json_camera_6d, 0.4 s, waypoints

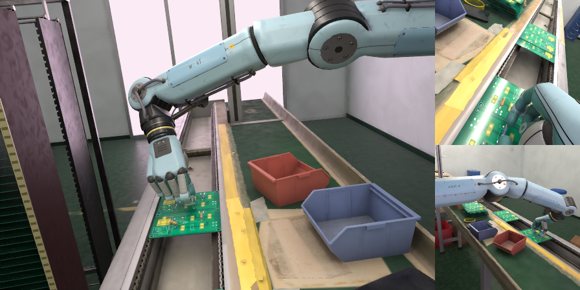R -51 112 642, 35 89 29, 4 29 -96, 7, tips 17 31 106, 18 61 108, 7 45 65, -10 43 58, -21 41 53. Camera 302, -10 -95 -30
{"arm": {"position": [-0.051, 0.112, 0.642], "rotation": [0.936, -0.346, -0.067, 0.039, 0.291, -0.956], "gripper": 0.007, "thumb": [0.017, 0.031, 0.106], "index": [0.018, 0.061, 0.108], "middle": [0.007, 0.045, 0.065], "ring": [-0.010, 0.043, 0.058], "little": [-0.021, 0.041, 0.053]}}

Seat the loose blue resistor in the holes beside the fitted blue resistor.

{"arm": {"position": [-0.050, 0.115, 0.641], "rotation": [0.936, -0.344, -0.076, 0.030, 0.291, -0.956], "gripper": 0.004, "thumb": [0.017, 0.031, 0.105], "index": [0.019, 0.057, 0.106], "middle": [0.007, 0.045, 0.065], "ring": [-0.010, 0.043, 0.058], "little": [-0.021, 0.042, 0.052]}}
